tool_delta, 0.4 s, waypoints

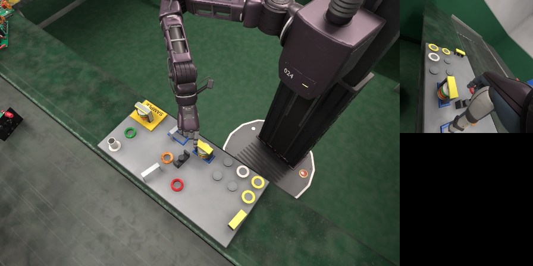R -22 752 416, 0 100 -1, 13 -1 -99, 52, tips 12 -5 105, 12 83 106, 5 36 62, -8 34 54, -18 33 50. Base. Camera 1617, 0 87 48, 100 0 0

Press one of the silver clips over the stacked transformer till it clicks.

R475473503501500555501t500500500i500500500m500501499r500500501l500500500 B499500500
